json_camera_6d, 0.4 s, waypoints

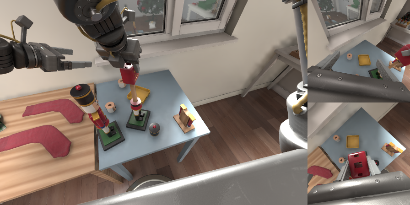R -86 -124 426, 10 23 97, 98 16 -14, 46. L -289 -171 455, 49 -27 83, 80 51 -31, 110. Base. Camera 610, 0 -63 -78
{"right": {"position": [-0.086, -0.124, 0.426], "rotation": [0.190, -0.959, 0.208, 0.977, 0.164, -0.137], "gripper": 0.046}, "left": {"position": [-0.289, -0.171, 0.455], "rotation": [0.342, -0.816, -0.467, 0.804, 0.511, -0.305], "gripper": 0.110}, "base": [0.000, 0.000, 0.000]}

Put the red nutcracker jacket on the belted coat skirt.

{"right": {"position": [-0.085, -0.106, 0.446], "rotation": [0.194, -0.958, 0.210, 0.977, 0.169, -0.131], "gripper": 0.036}, "left": {"position": [-0.289, -0.171, 0.455], "rotation": [0.342, -0.816, -0.467, 0.803, 0.511, -0.305], "gripper": 0.110}, "base": [0.000, 0.000, 0.000]}
